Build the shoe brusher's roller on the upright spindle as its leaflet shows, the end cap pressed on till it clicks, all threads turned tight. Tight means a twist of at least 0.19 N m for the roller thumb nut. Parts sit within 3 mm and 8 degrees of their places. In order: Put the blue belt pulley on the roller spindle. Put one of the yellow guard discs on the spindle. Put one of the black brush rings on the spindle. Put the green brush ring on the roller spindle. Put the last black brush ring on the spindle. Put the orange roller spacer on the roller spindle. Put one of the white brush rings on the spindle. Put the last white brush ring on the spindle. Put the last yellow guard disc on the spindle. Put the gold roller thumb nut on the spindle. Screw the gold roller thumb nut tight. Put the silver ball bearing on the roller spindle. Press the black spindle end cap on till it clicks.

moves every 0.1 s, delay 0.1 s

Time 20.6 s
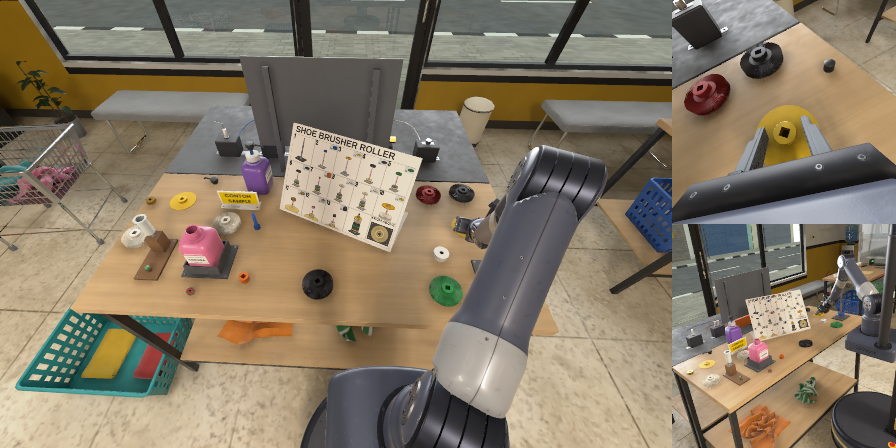C550 R613679401522567571595500470044e578567323 E502550

hold
hold
hold
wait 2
R499490497499501500500
R497480494498502501500
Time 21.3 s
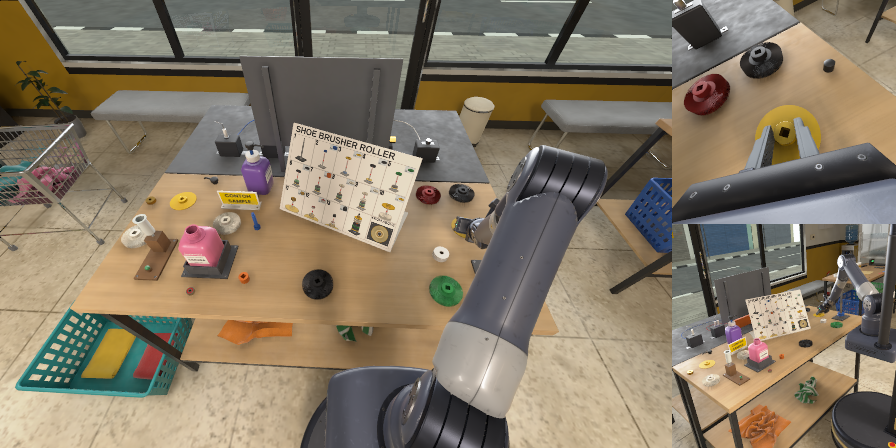C550 R613679401522567571595500470030e578567323 E502550

R492470483495506502500
R488464472492510503500
R487457467491513502500
R489454465493515501500
R490451466495515500500
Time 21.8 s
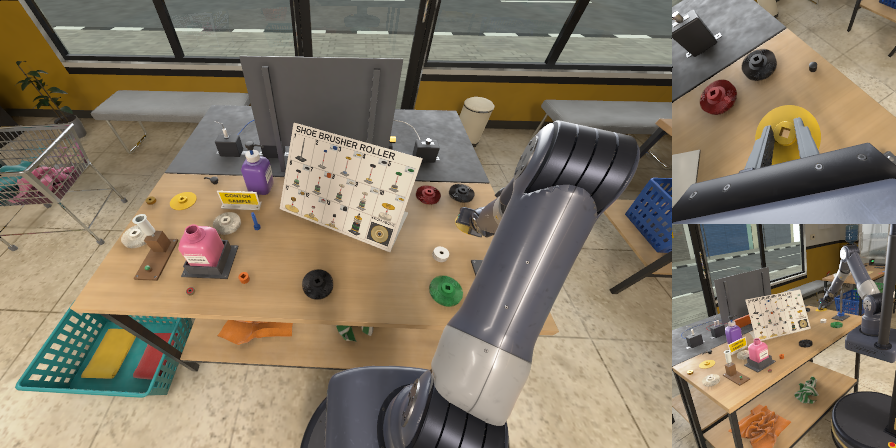C550 R609662391529574561590500457030e568550312 E502550

R493449468498514499500
R494448468500513498500
R494449467501513498500
R494450465502514497500
R494452463503515497500
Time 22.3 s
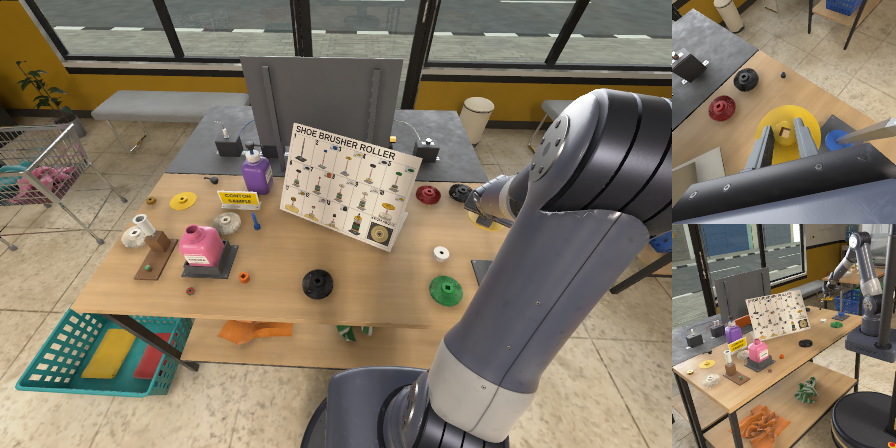C550 R604636374544575549577497436030e554532290 E502550

R494455459503515497500
R494459455503516497500
R495465456504516497500
R496472460504514497500
R498481469503511498500
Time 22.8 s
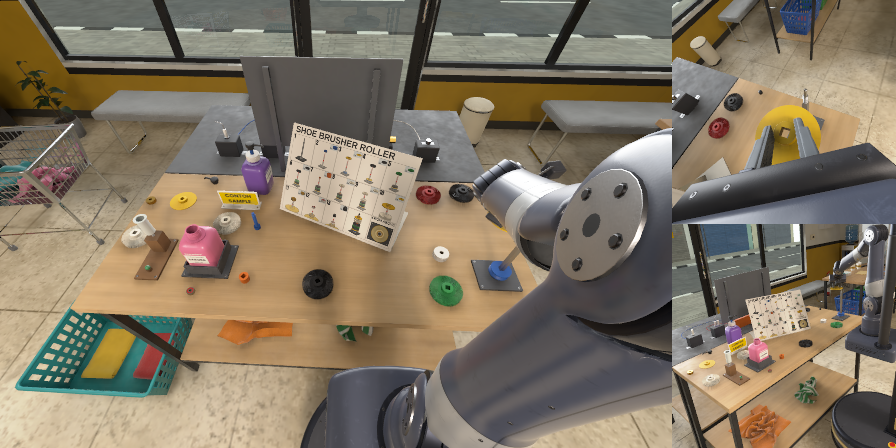C550 R601613352560569540556499417030e541525263 E502550

R499489480502507499500
R500495491501504500500
R500498497
hold
hold
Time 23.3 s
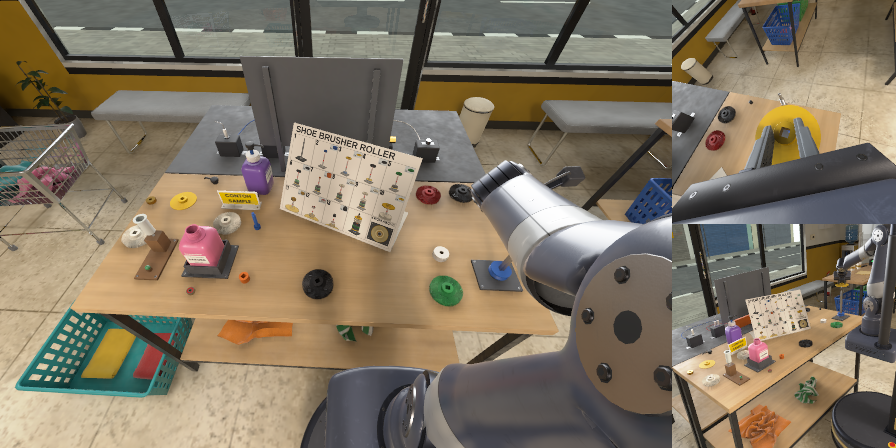C550 R600607342566567535546501411030e538525253 E502550

hold
hold
R501501500
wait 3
R507501504
R516503508
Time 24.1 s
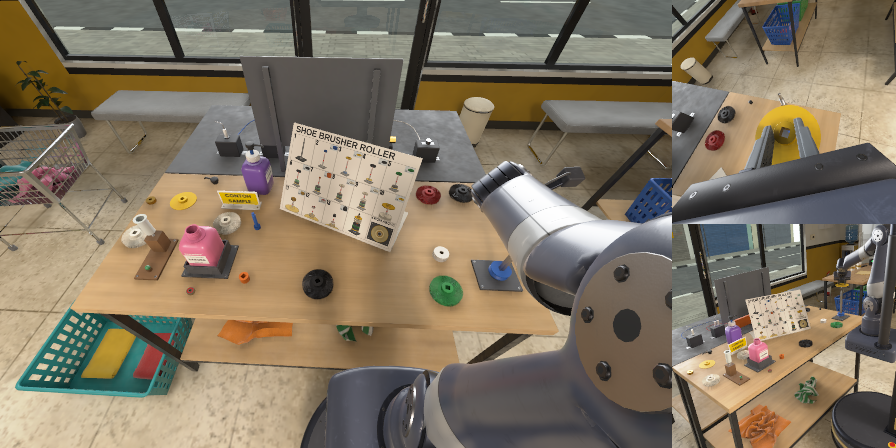C550 R600607342566567535546501411030e538525254 E502550

R524505513
R530506516
R532507517
R531506515501501499500
R526504513
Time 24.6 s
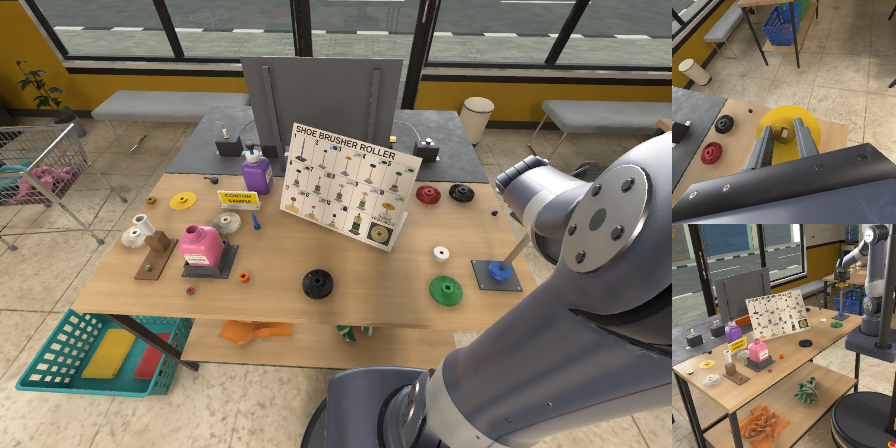C550 R615611350566567534546501411030e543525265 E502550

R518504509
R510506505
R503508501500500500500
R500511499
R499514499
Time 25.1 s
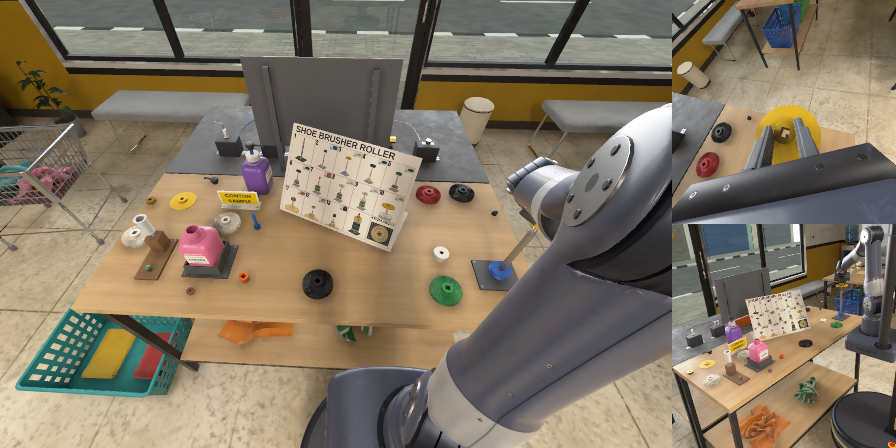C550 R621614353566567534545501411030e548527273 E502550

R500517500
R500520500
R500521499
R500523499
R500532499
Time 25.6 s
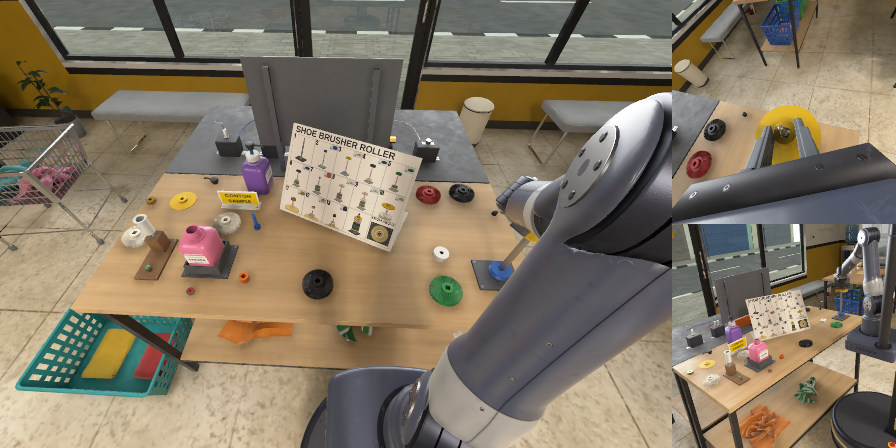C550 R621625353566567534545501411030e551528279 E502550

R500542500
R500547499
R500546499
R500546499
R500546499
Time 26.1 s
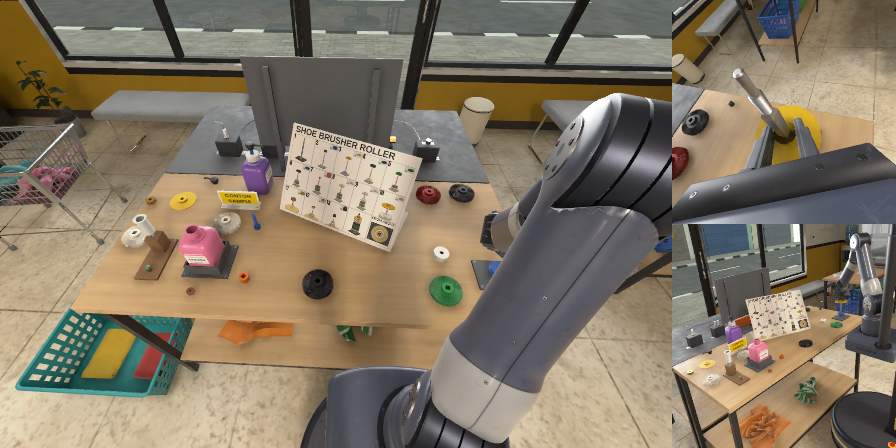C550 R621648353566567534545501411030e560535294 E502550

R500545499
R500542499
R500531499
R500515499
R500504499
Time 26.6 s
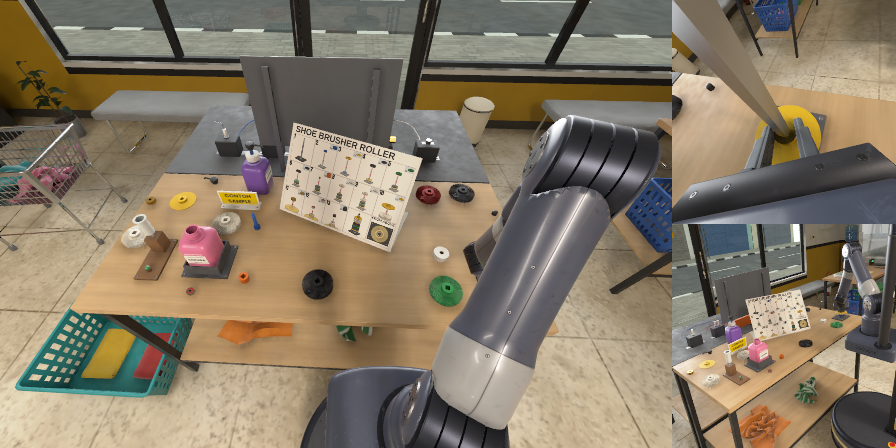C550 R621669353566567534545501411030e569549310 E502550

R500501499
hold
hold
R500500499500500500516
hold
hold
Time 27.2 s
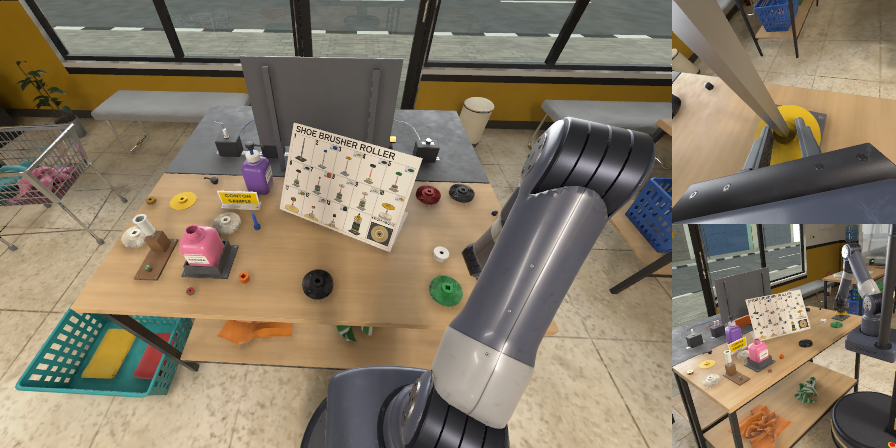C550 R621669353566567534545501411038e570550311 E502550

hold
R496496499
R489490496
R477486495
R463486497501499500500
